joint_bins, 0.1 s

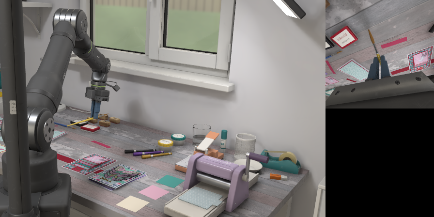R joints 19 55 60 5 75 32, 633 -188 872, -13 12 -98, -79 -61 3, 8. Camera -1090 -169 1386, 95 -18 -27, -17 -98 5

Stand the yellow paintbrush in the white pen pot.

131 118 137 122 126 136 0
